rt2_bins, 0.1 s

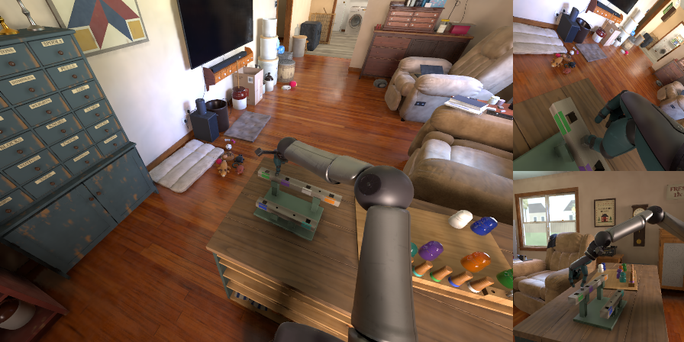R 674 379 172, 3 0 -100, 90 43 3, 12, tips 14 28 124, 15 66 126, 7 43 74, -10 40 66, -21 39 60. Base. Camera 15 187 796, 66 30 -69, 41 -91 0

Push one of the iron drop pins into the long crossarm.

0 127 118 134 128 128 125 213 128 127 128 128 130 128 128 128 128 128 128 128 128 128 128 128 128 128
